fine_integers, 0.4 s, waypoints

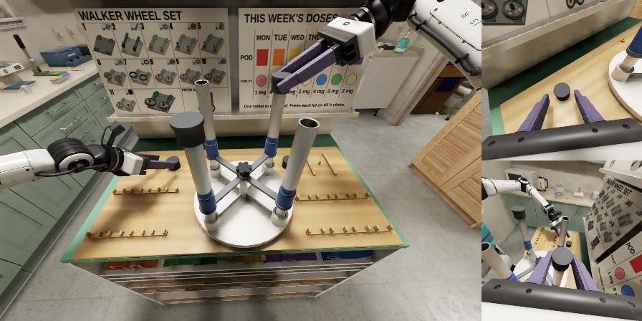R 564 -119 348, -1 82 -57, 100 1 0, 47. L 600 252 68, 63 -36 -69, -49 -87 0, 64. Base. Head -3 44. Camera 152 -4 492, 72 -3 -69, -5 -100 0
56382,-11896,34820,-16351,-16474,-8525,4741,59979,25160,6778,26303,-6965,11202,6376,0,0,0,-485,7659

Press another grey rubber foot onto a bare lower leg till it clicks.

56383,-11896,34823,-16353,-16480,-8524,6787,59989,25170,6775,26304,-6962,11204,6376,-14,0,0,-499,7632
